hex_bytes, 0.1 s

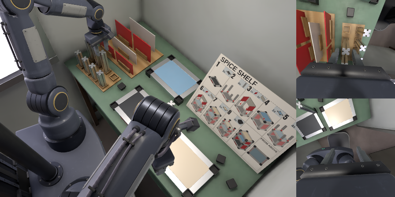R 14 600 193, 0 100 0, 40 0 -92, 70. L -218 802 775, 0 100 0, -72 0 -70, 42. Base. Camera 1746, 0 85 53, 100 0 0

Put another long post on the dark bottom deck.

8008008008008008005D18017FF8818008008009F1800800800
